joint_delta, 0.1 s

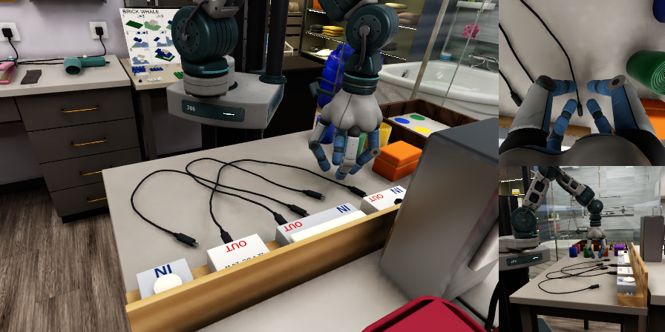R joints -17 -54 22 113 0 45 -28, 335 388 38, 0 0 -100, -15 99 0, 33, tips 0 -26 157, 26 0 157, 0 26 157, -26 0 157. Torso joints 576. Base. Camera 908 334 360, -83 -20 -53, -26 96 5

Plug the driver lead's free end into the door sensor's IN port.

R498506508489500503494501t500500500i500500500m500500500r500500500 B500500500
